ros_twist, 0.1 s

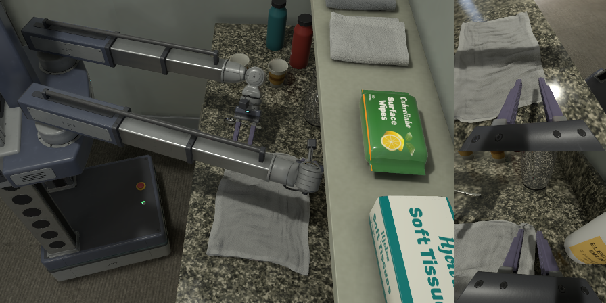R 793 -465 68, 35 63 -69, 88 -48 0, 26. L 600 -357 65, -37 -61 -71, -86 51 0, 35. Camera 364 -1160 1174, 14 58 -80, 97 -25 -1

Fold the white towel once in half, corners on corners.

right_twist: {linear: {x: 0.031, y: 0.082, z: -0.039}, angular: {x: -0.22, y: 0.08, z: 0.09}}
right_gripper: {position: 0.022}
left_twist: {linear: {x: 0.000, y: 0.000, z: 0.000}, angular: {x: 0.00, y: 0.00, z: 0.00}}
left_gripper: {position: 0.035}
